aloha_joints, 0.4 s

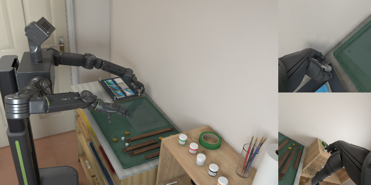R joints 32 114 -33 133 48 -34 70, 462 -390 1157, 42 -4 -91, 91 -8 42, 81, tips 13 -10 103, 18 89 104, 3 90 105, -11 90 102, -24 88 86. L joints 71 27 -88 44 55 -45 48, 714 282 870, 0 1 -100, -96 -27 0, 28, tips 12 -19 104, 20 -59 105, 5 -60 105, -9 -34 54, -18 -33 48. Torso joints 767. Base. Camera 296 -1507 2000, 19 83 -52, 98 -19 6
[1.243, 0.470, -1.537, 0.762, 0.958, -0.782, 0.841, 0.35, 0.012, -0.019, 0.104, 0.020, -0.059, 0.105, 0.005, -0.060, 0.105, -0.009, -0.034, 0.054, -0.018, -0.033, 0.048, 0.563, 1.994, -0.582, 2.319, 0.836, -0.596, 1.220, 1.00, 0.013, -0.010, 0.103, 0.018, 0.089, 0.104, 0.003, 0.090, 0.105, -0.011, 0.090, 0.102, -0.024, 0.088, 0.086, 0.767, 0.000, 0.000, 0.000]

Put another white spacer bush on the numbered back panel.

[1.333, 0.670, -1.516, 1.127, 0.900, -0.939, 0.942, 0.35, 0.013, -0.019, 0.104, 0.020, -0.059, 0.105, 0.006, -0.060, 0.105, -0.009, -0.034, 0.055, -0.018, -0.033, 0.049, 0.564, 1.995, -0.583, 2.320, 0.835, -0.596, 1.221, 1.00, 0.013, -0.010, 0.103, 0.018, 0.089, 0.104, 0.003, 0.090, 0.105, -0.011, 0.090, 0.102, -0.024, 0.088, 0.086, 0.767, 0.000, 0.000, 0.000]
